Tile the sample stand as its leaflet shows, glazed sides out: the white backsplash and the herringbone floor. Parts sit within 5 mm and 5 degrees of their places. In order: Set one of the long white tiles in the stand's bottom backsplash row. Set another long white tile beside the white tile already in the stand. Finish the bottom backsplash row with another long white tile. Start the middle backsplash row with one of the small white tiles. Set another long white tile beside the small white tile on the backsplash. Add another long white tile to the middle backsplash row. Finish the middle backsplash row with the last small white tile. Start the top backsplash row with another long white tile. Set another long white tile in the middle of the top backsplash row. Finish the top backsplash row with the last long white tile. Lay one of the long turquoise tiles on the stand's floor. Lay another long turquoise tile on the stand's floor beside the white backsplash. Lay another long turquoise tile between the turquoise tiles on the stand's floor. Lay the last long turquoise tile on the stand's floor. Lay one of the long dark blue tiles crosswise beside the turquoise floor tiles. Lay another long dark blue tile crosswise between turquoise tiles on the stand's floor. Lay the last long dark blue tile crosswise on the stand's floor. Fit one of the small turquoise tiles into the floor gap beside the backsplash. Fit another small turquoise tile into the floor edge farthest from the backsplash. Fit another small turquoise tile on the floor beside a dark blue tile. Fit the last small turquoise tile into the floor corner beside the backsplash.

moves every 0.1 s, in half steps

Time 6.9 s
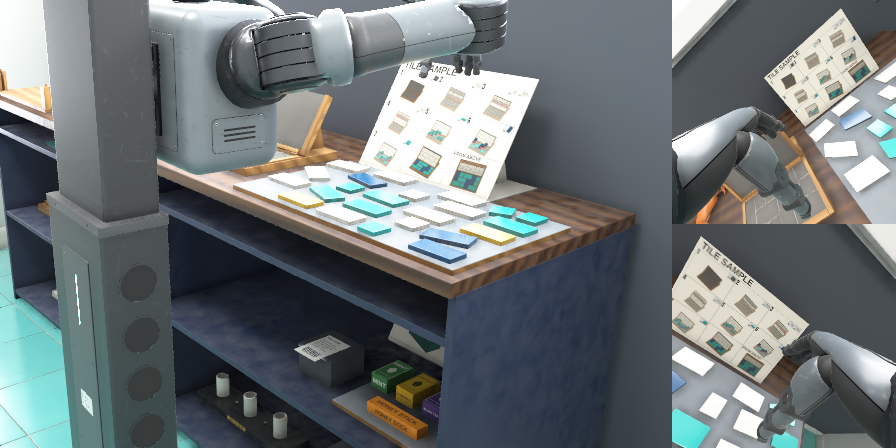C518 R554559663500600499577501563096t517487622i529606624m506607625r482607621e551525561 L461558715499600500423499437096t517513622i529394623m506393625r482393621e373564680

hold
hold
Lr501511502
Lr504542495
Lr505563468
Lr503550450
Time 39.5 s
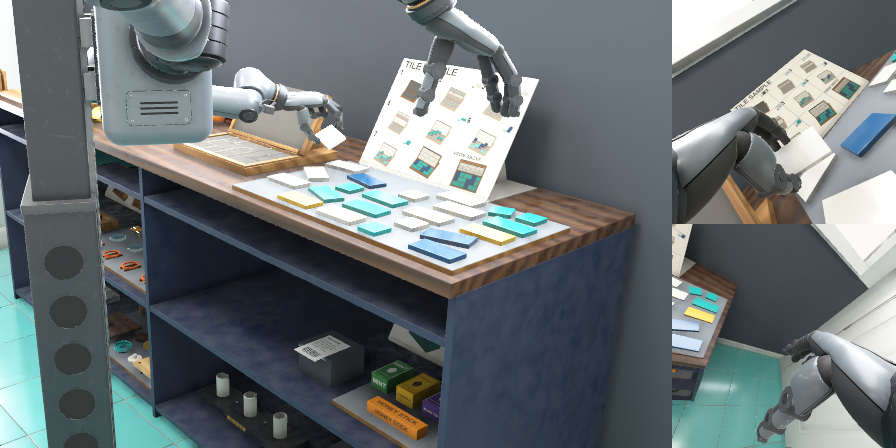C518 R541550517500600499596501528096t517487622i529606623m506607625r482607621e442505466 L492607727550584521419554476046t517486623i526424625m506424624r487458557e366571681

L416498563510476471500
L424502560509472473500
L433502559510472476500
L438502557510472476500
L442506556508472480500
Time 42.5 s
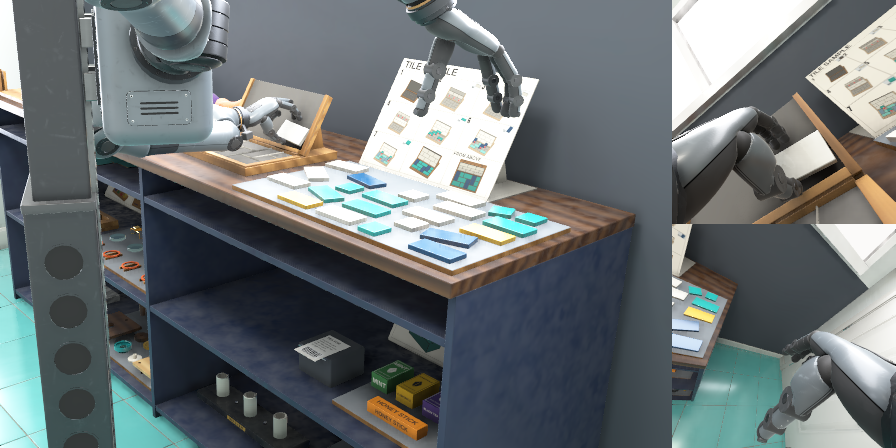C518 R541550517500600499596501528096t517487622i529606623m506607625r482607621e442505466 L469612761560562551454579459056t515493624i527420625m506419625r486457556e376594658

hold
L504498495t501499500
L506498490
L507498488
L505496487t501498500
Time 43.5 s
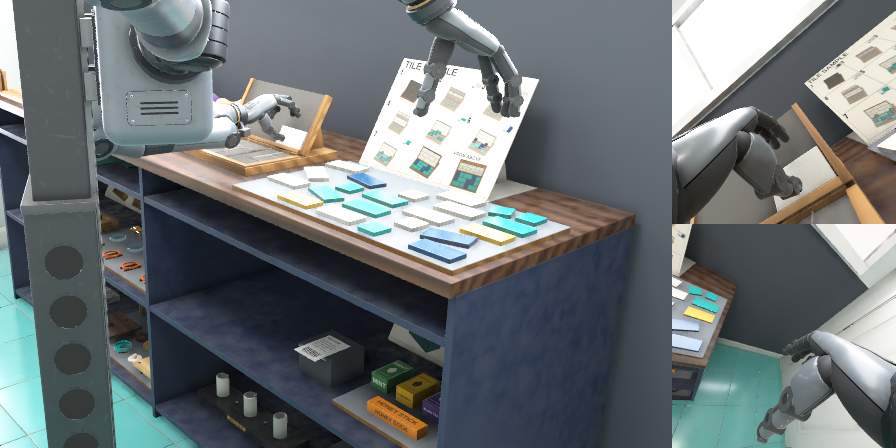C518 R541550517500600499596501528096t517487622i529606623m506607625r482607621e442505466 L468608754559562551453578459055t516490623i527418625m506418625r487460564e373594652

L519476447484498517500i500499500
L533480446478496521500r500500501
L541486452477496525500r500500501
L545494458476496527500
L548500461475496524500
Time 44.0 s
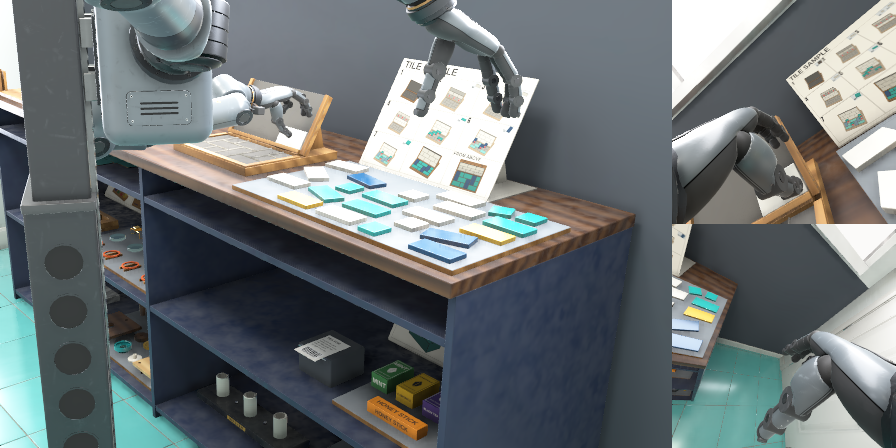C518 R541550517500600499596501528096t517487622i529606623m506607625r482607621e442505466 L476605740543581539441558444057t517490623i527417625m506417625r487460566e373594652

L553504465475496524500
L555510471474496526500
L557516478476496527500
L557520482476496527500
L557524489474496526500
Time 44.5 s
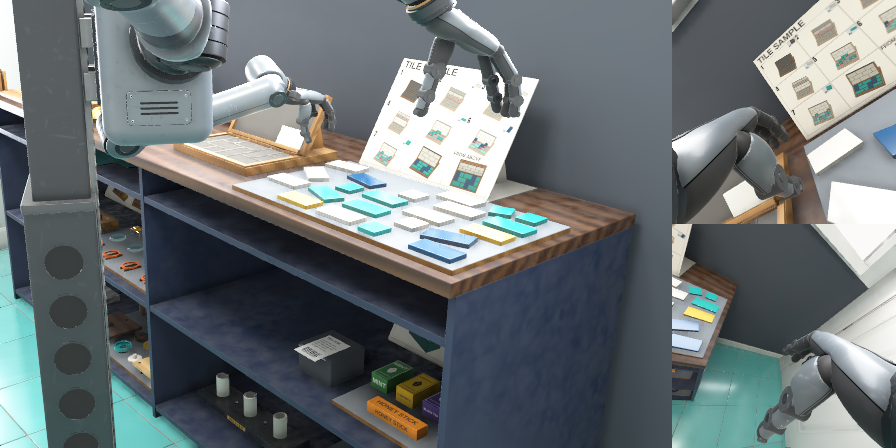C518 R541550517500600499596501528096t517487622i529606623m506607625r482607621e442505466 L490609732520596520433529431057t517490623i527417625m506417625r487460567e388596667

L559528494475496524500
L557534497477498525500
L555536499478498523500
L539538499486498514500
L524536499495498507500
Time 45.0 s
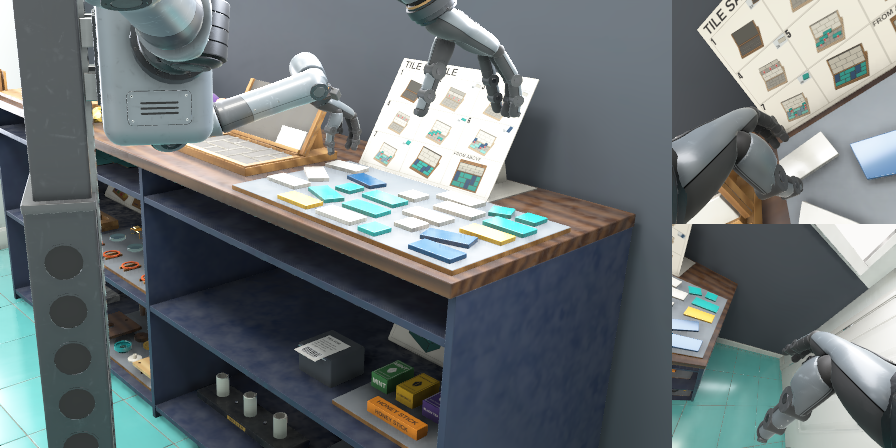C518 R541550517500600499596501528096t517487622i529606623m506607625r482607621e441505466 L503617731501600501432501426057t517490623i527417625m506417625r487460567e408595678

L509522499
L502508501
hold
hold
L500500500
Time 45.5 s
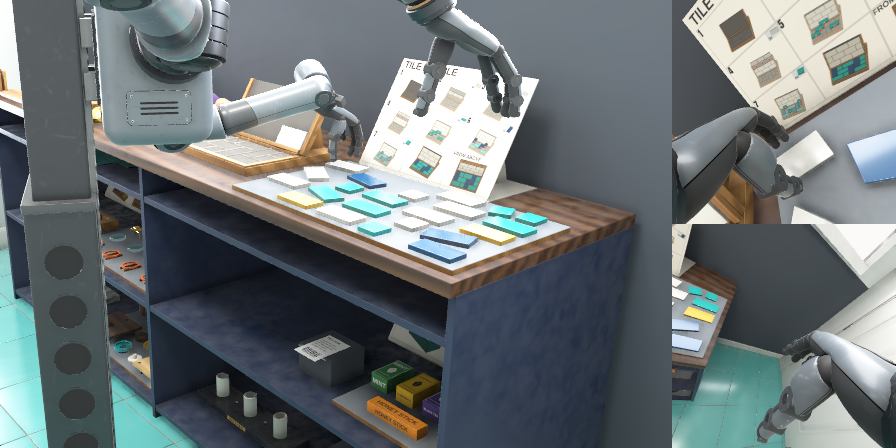C518 R541550517500600499596501528096t517487622i529606623m506607625r482607621e442505466 L505621731499600500433499426057t517490623i527417625m506417625r487460567e409595677

hold
hold
L499512502
L501524503498500499500
L502528501
L502524501
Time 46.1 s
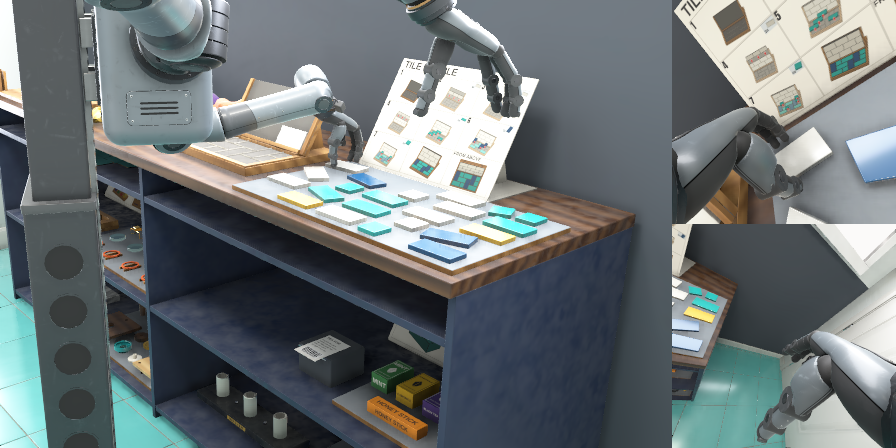C518 R541550517500600499596501528096t517487622i529606623m506607625r482607621e442505466 L505625731499600499433499426057t517490623i527417625m506417625r487460567e409595676

L500516500
hold
hold
Lt500497500i500503500m500503500
Lt500491500i499508500m500508500
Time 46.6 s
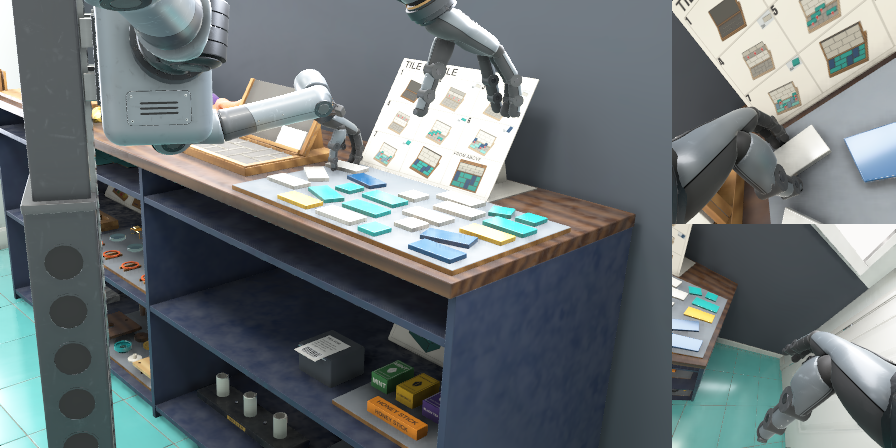C518 R541550517500600499596501528096t517487622i529606623m506607625r482607621e442505466 L505627731499600500433499426054t517489624i527418625m506418624r487460567e409596676

Lt500488500i499512500m500512500
Lt500489500i499512500m500512500
Lt500498500i500499500m500500499
Lt501493499i500499499m500500499r500500498
Lt501488498i500501499m500502499r500500497
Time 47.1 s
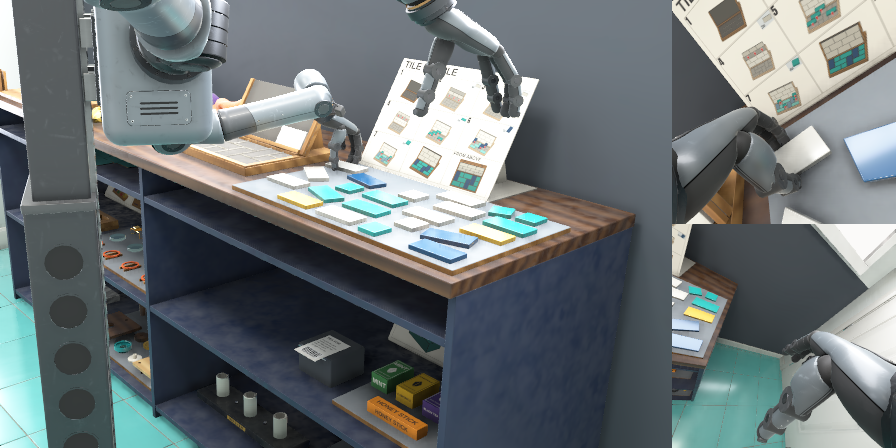C518 R541550517500600499596501528096t517487622i529606623m506607625r482607621e442505466 L505627731499600500433499426047t517486624i526422625m506422624r487460566e409596676

Li500503499m500504499r500500497
Lt501489499i500506500m500506499r500500497
Lm500507499r500500497
Lr500500497
hold
Lm500506499r500500497
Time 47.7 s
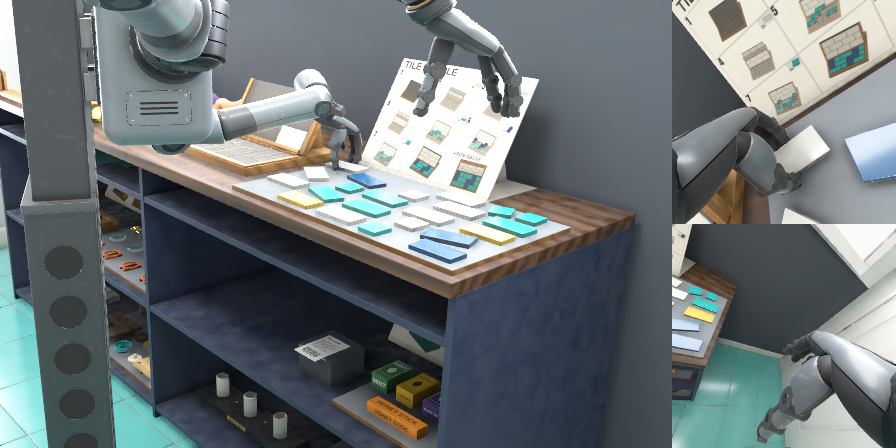C518 R541550517500600499596501528096t517487622i529606623m506607625r482607621e442505466 L505627731500600500433499426046t517485624i526422625m506423625r487460560e409596676

hold
L497490501
L497470501500500500500r500499498
L479450498504494495500
L448442494511486489500
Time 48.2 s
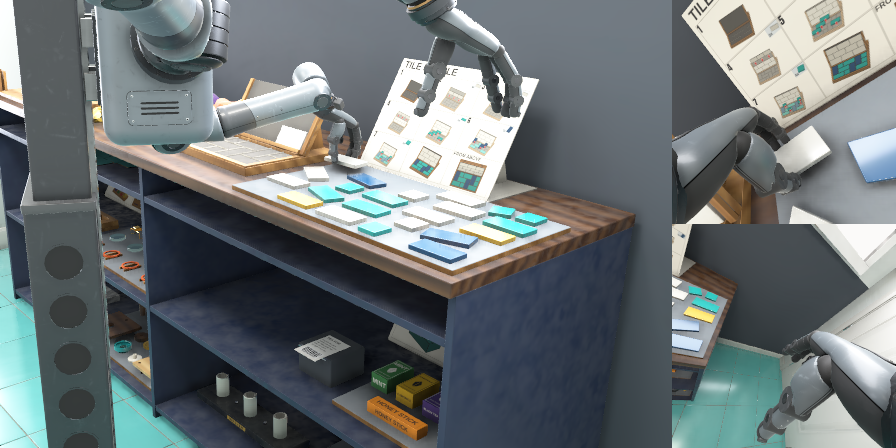C518 R541550517500600499596501528096t517487622i529606623m506607625r482607621e442505466 L504621731501600501434501425046t517485624i526422625m506423625r487459557e408596676

L423452492517482485500r500498499
L415468496522480483500e413506449
L411480507525482482500
L408484523527484481500
L411486539530490480500
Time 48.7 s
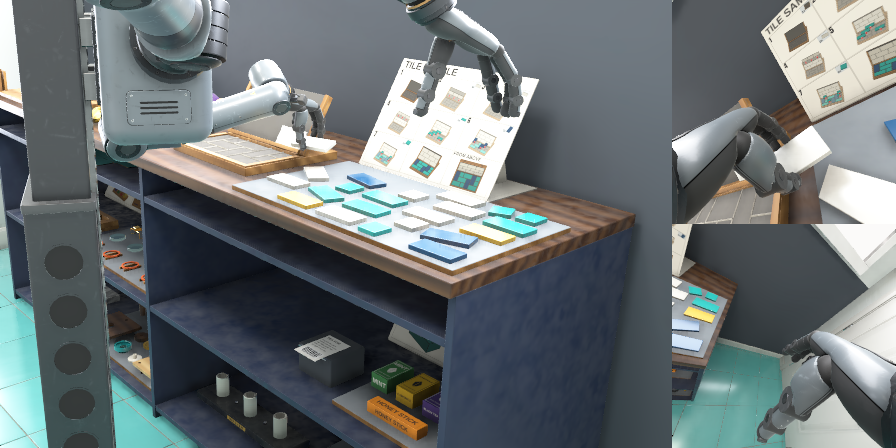C518 R541550517500600499596501528096t517487622i529606623m506607625r482607621e442505466 L481612733515596523450527418046t517485624i526423625m506423625r486457556e385597661

L418488553532496481500
L422492563532500481500
L427496572531506482500
L437496574529512482500
L442496573529516482500
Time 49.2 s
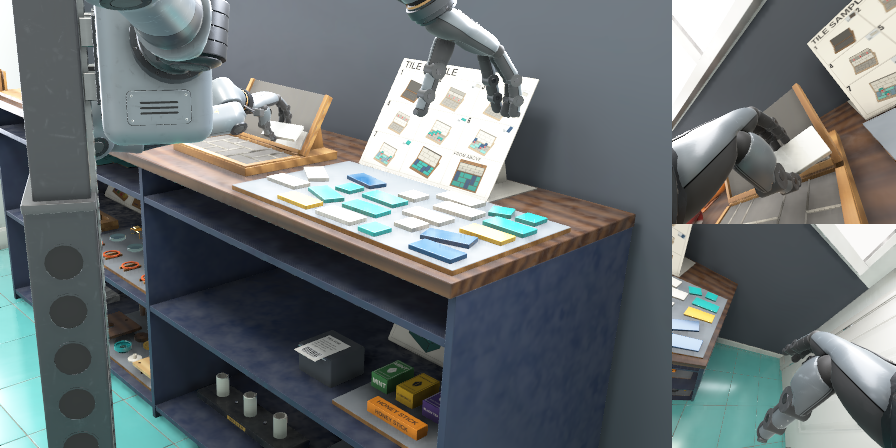C518 R541550517500600499596501528096t517487622i529606623m506607625r482607621e442505466 L463610749531583546455555430046t517485624i526423625m506423625r486457556e372593650

L448498569527520481500
L451498566524524479500
L453498567521524480500
L456500571520524482500
L473504565513520488500
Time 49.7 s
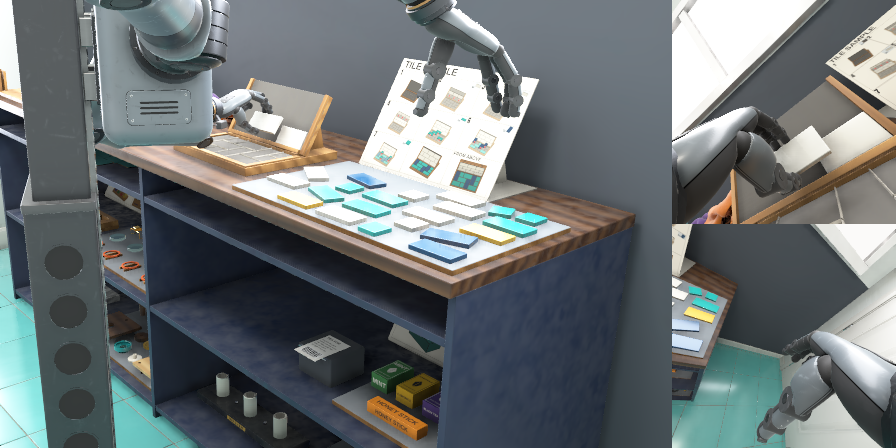C518 R541550517500600499596501528096t517487622i529606623m506607625r482607621e442505466 L450609769554565554455576454046t517485624i526423625m506423625r486457556e368588660

L493508553507510494500
L507508531
L508506512
hold
hold
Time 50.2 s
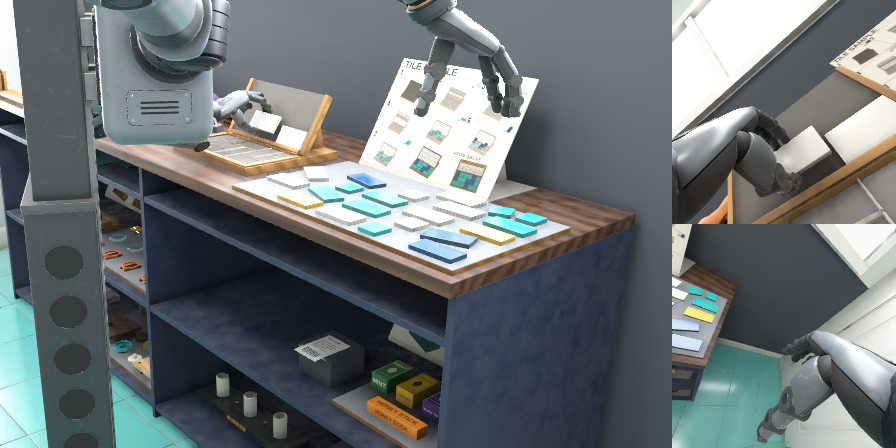C518 R541550517500600499596501528096t517487622i529606623m506607625r482607621e442505466 L449611778561560552455580461046t517485624i526423625m506423625r486457556e371586668

hold
L500500500
hold
hold
L502498501
L507500503497500501500
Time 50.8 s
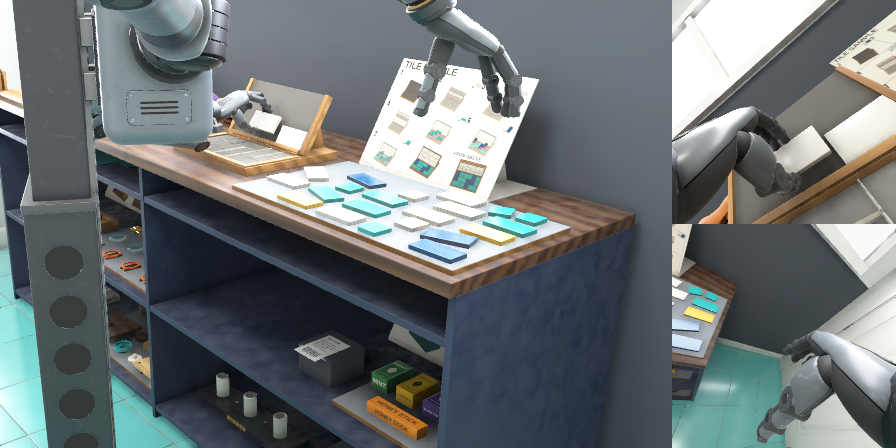C518 R541550517500600499596501528096t517487622i529606623m506607625r482607621e442505466 L449611778560560553455580460046t517485624i526423625m506423625r486457556e372586668

L516502504497500503500
L517506507
L514508508t500491499i500504499m500504499
Lt500497500i500501500m500501500
L502500501t500501500i500499500m500499500
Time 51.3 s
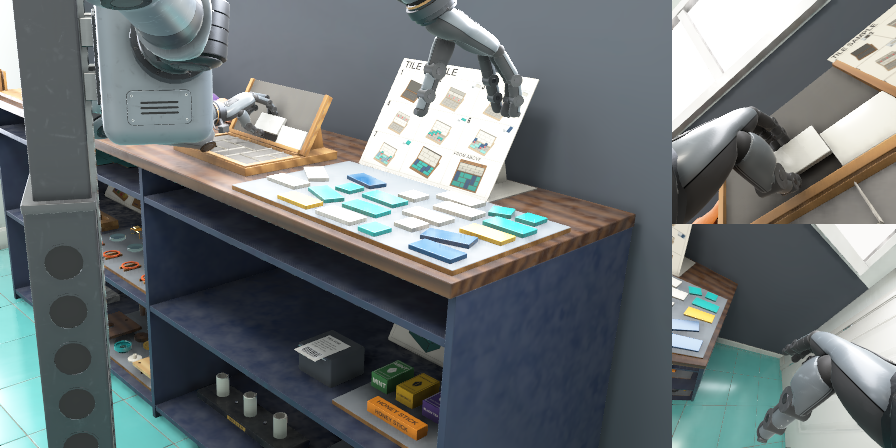C518 R541550517500600499596501528096t517487622i529606623m506607625r482607621e442505466 L452613780560561552454579459046t517485624i526423625m506423625r486457556e374587670

Lt500501500i500498500m500499500
Lt500501500i500498500m500498500
Lt500502500i500497500m500497500
Lt501503500i500497500m500497500
hold
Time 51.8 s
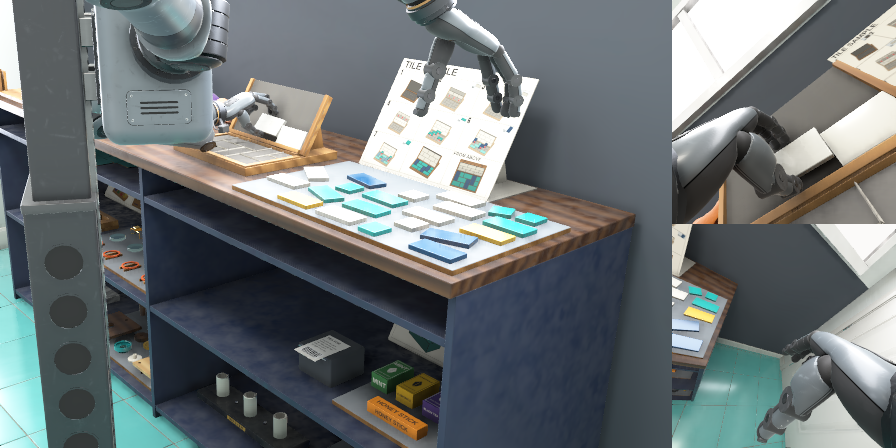C518 R541550517500600499596501528096t517487622i529606623m506607625r482607621e442505466 L452612780560561552454579459054t517490624i527419625m506419625r486457556e374587670

hold
hold
hold
L504498495t500498500
L506498492
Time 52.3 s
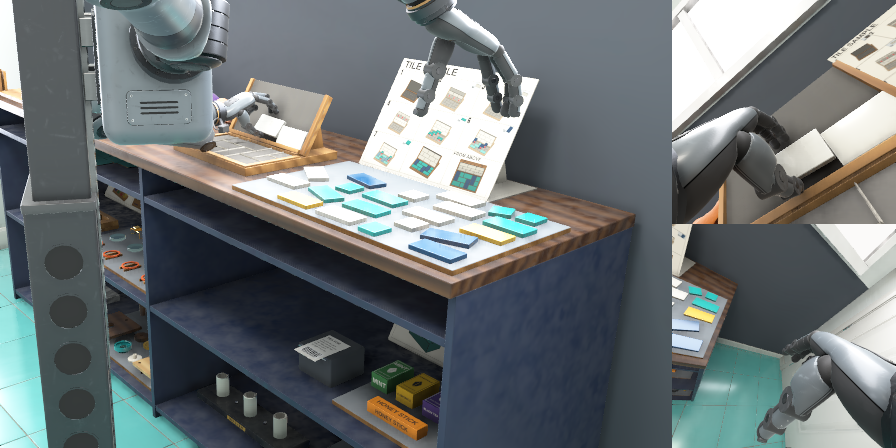C518 R541550517500600499596501528096t517487622i529606623m506607625r482607621e442505466 L453612780560561552454579459057t517491624i527418625m506419625r486457556e374587670

L505498487
L503496486
L499496487t500498500r500501503
L495492485r500501505
L487486479r500501505
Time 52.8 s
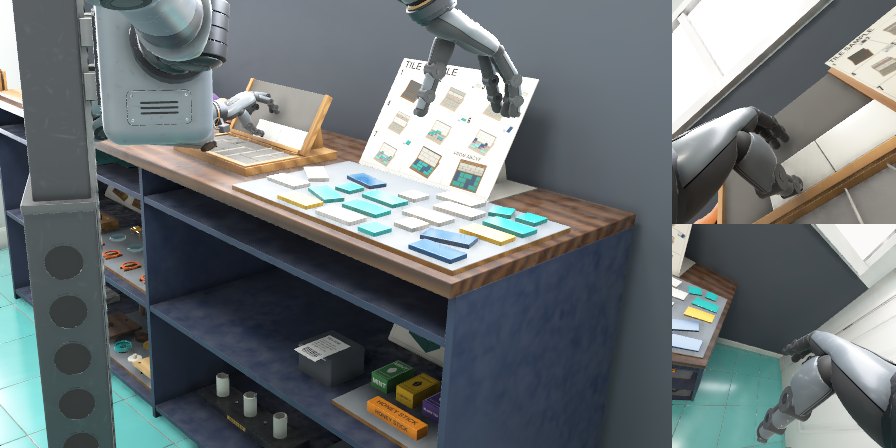C518 R541550517500600499596501528096t517487622i529606623m506607625r482607621e442505466 L453611776559561552454579459054t517489624i527418625m506419625r487458558e372587667

L484478472499498502500t500501500i500499500m500498500r500501505
L497484454497490507500r500501505
L519492437493480512500r500501504
L531498435489474517500r500501503
L537502442485472520500
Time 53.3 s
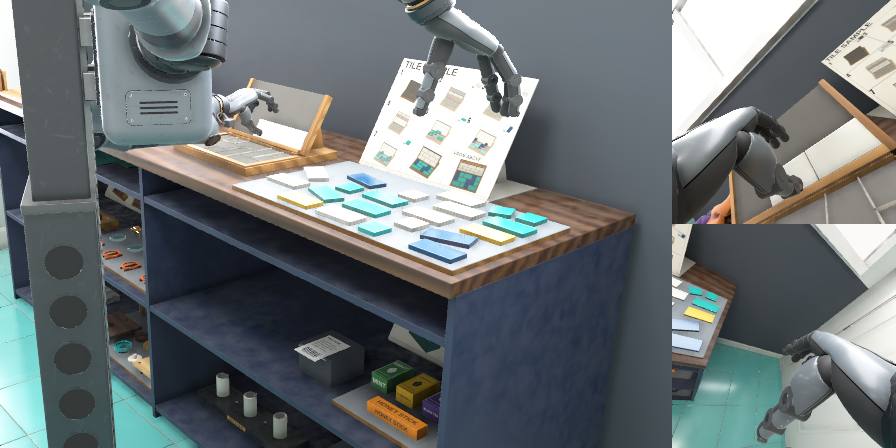C518 R541550517500600499596501528096t517487622i529606623m506607625r482607621e442505466 L454608763547569555454573449056t517490624i527417625m506417625r487460566e370591653

L541506443483476521500e522522468
L542508439481482520500e512510487
L544510434476488522500
L548508429473496524500
L545508432474508522500
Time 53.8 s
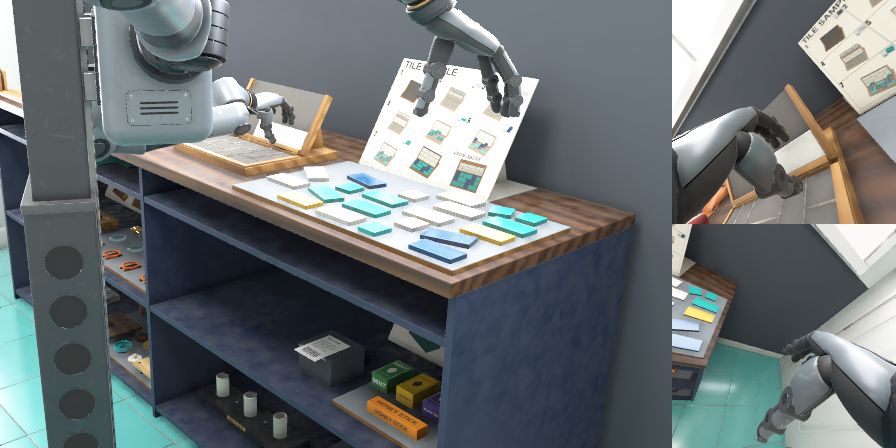C518 R541550517500600499596501528096t517487622i529606623m506607625r482607621e442505466 L465611745523586546450551430056t517490624i527417625m506417625r487460566e373594651

L543510438473516517500
L538510444475522518500
L534508449478528517500
L530506454481530514500
L527506459484530513500
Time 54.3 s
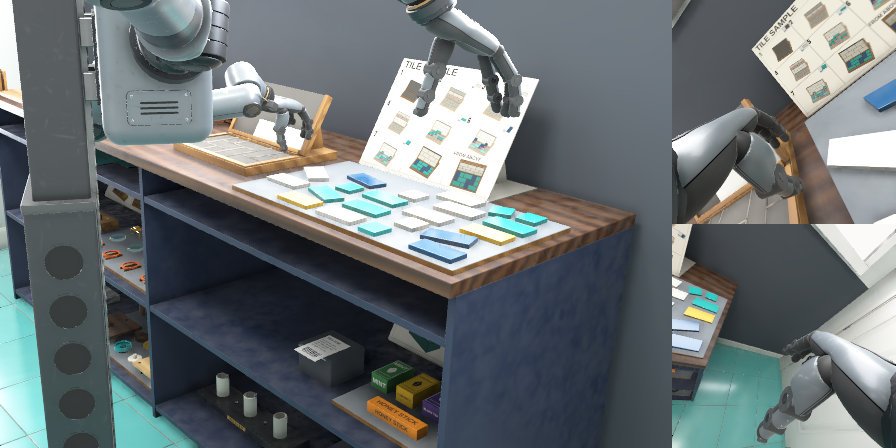C518 R541550517500600499596501528096t517487622i529606623m506607625r482607621e442505466 L475613729515596523429527435056t517490624i527417625m506417625r487460567e370586665

L526506463487532512500
L525504465487532512500
L522504468488532513500
L521502470489534511500
L520504472489532511500
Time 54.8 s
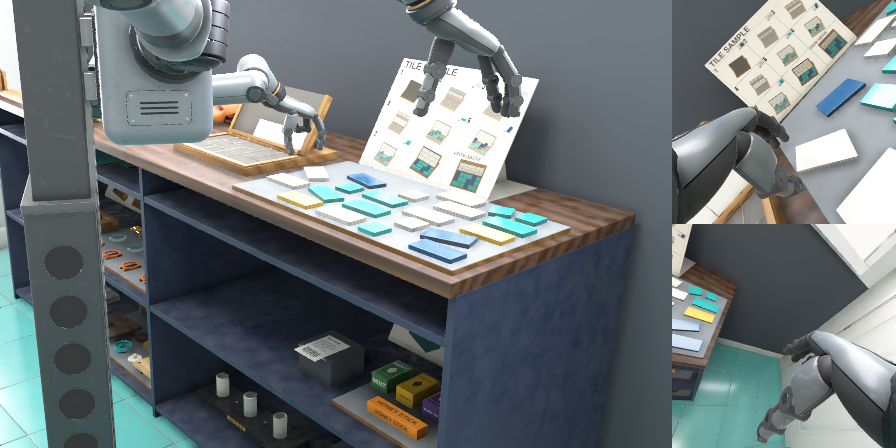C518 R541550517500600499596501528096t517487622i529606623m506607625r482607621e442505466 L481615719508599508410511458056t517490624i527417625m506417625r487460567e370577679

L522506472491532511500
L524508467494534510500
L525512465494532508500
L520520467495520507500
L514524476498508504500
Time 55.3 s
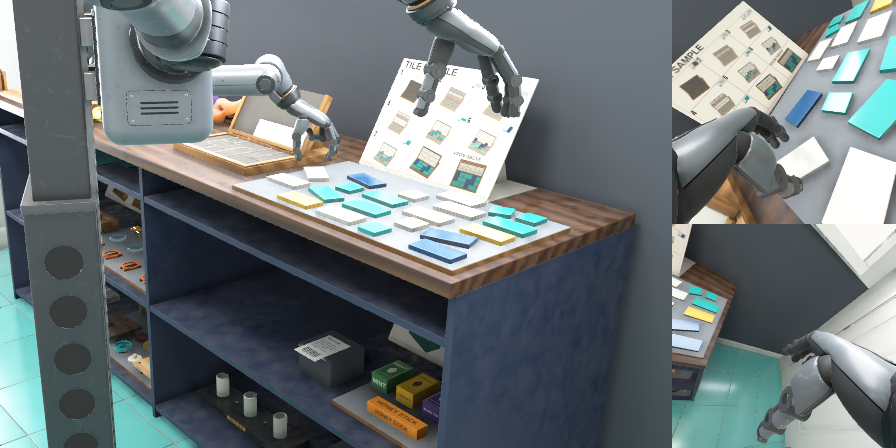C518 R541550517500600499596501528096t517487622i529606623m506607625r482607621e442505466 L487618711500600501401500483056t517490624i527417625m506417625r487460566e376571689

L510518487500504500500
L503508497
L500504500
hold
hold
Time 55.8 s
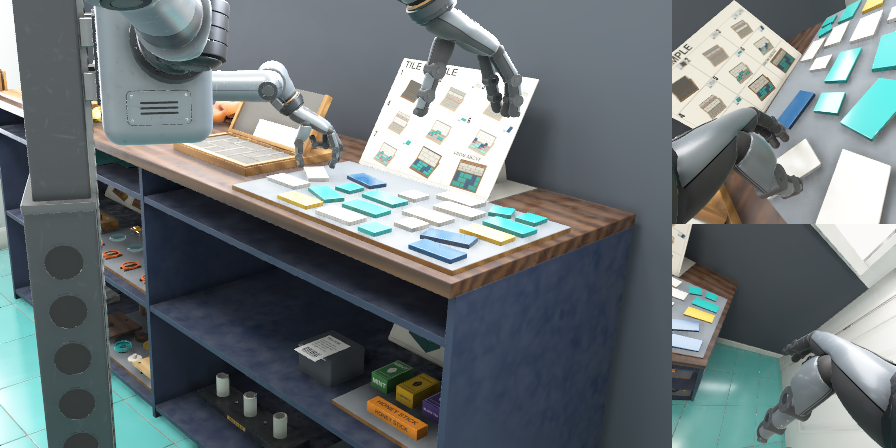C518 R541550517500600499596501528096t517487622i529606623m506607625r482607621e442505466 L488621708500600500401500486056t517490624i527417625m506417625r487460567e377572689

hold
hold
L499512502499500502500
L500524504
L500528504
L499526502
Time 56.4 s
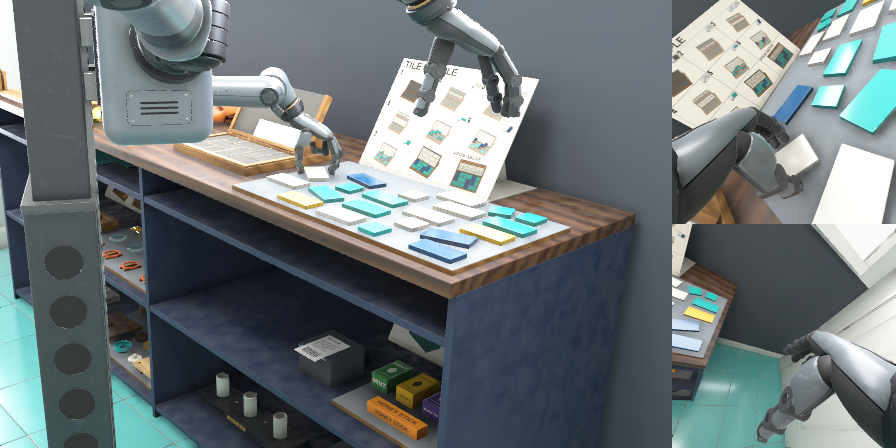C518 R541550517500600499596501528096t517487622i529606623m506607625r482607621e442505466 L488625709499600500401499486056t517490624i527417625m506417625r487460567e377573689

L500516500
L500504500
hold
Lt500498500i500502500m500503500
Lt500492500i499508500m500509500
Lt500489500i499511500m500512500
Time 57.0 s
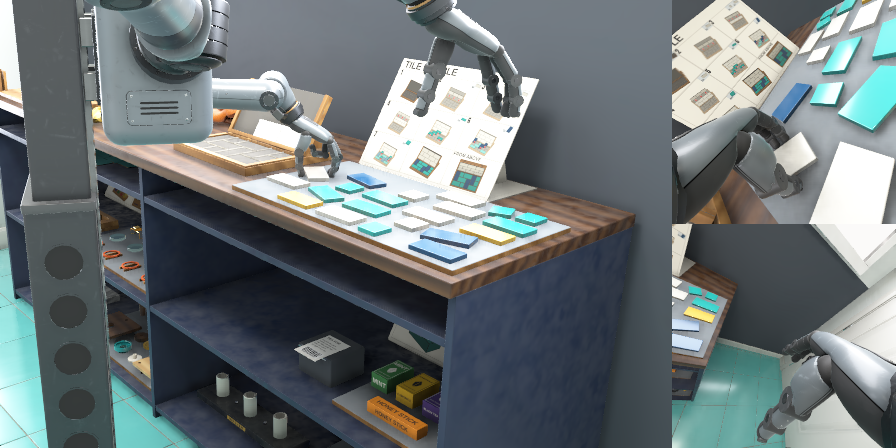C518 R541550517500600499596501528096t517487622i529606623m506607625r482607621e442505466 L488627709499600500401499486052t517488624i527419625m506420625r487460567e377573688

Lt500489500i499512500
Lt500498499i500500499m500500499
Lt500493499i500500499m500501499r500500499
Lt501489498i500502499m500503498r500500497
Lt501489499i500504500m500505499
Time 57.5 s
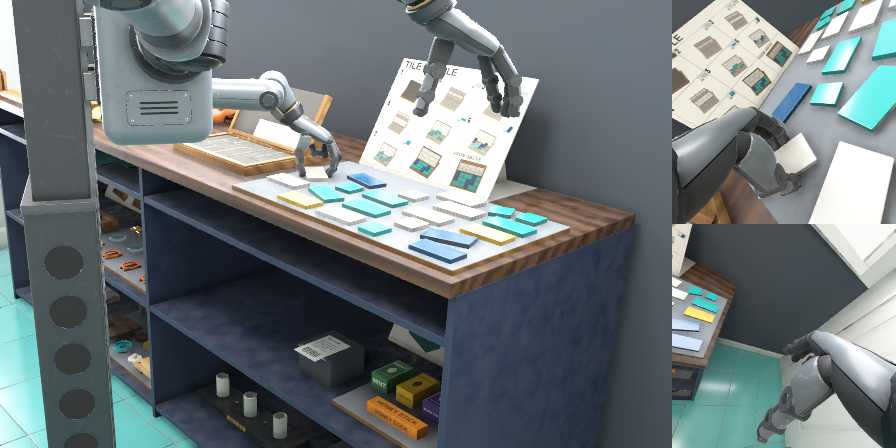C518 R541550517500600499596501528096t517487622i529606623m506607625r482607621e442505466 L488627709499600500401499486046t517485624i526422625m506423624r487460565e377573688

Lt501489499i500506500m500506499r500500497
Lr500500497
Lr500500497
hold
Lm500506499r500500497
hold
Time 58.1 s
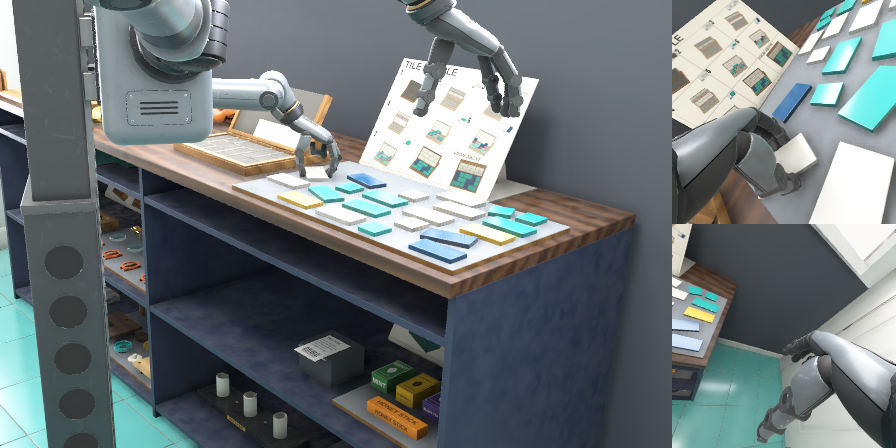C518 R541550517500600499596501528096t517487622i529606623m506607625r482607621e442505466 L488627709499600500401499486046t517485624i526423625m506423625r487460560e377573688

L500492500
L499474502r500499498
L492458514501494498500
L476454531502482494500
L467462543506474492500r500498499
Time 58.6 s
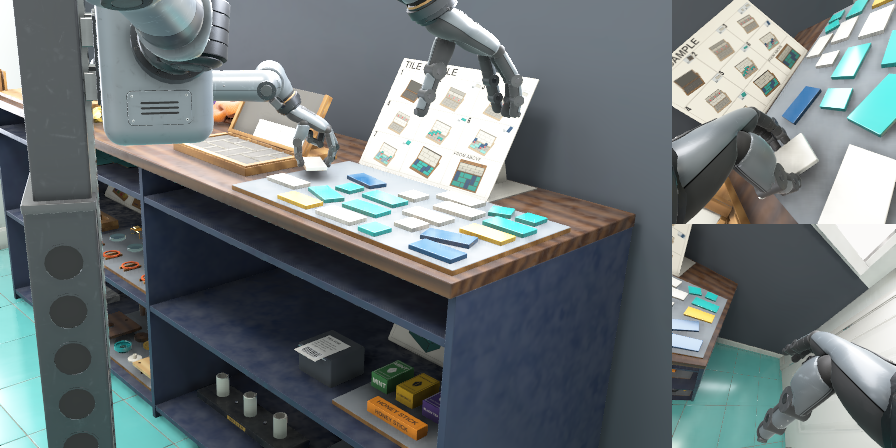C518 R541550517500600499596501528096t517487622i529606623m506607625r482607621e442505466 L486620713501600500402501480046t517485624i526423625m506423625r487459557e375572688

L468476541506470490500
L471488538506468490500
L472492536508468490500
L471494538511468489500
L471494538511468489500
